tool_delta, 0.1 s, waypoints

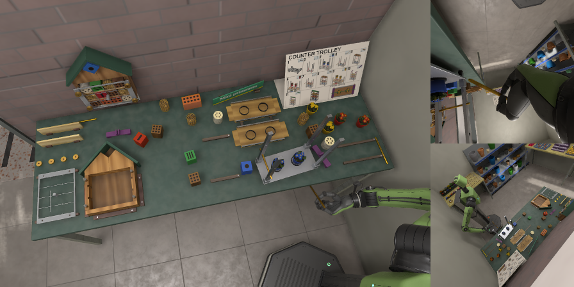R 426 1235 261, -92 -25 29, -38 69 -61, 0, tips 18 37 106, 19 54 108, 7 43 71, -10 35 64. Base. Camera 1381, -1 92 38, 100 1 0

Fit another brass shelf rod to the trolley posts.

R526470475497477473500t501503498i501497498m500500500r500500500 B500500500
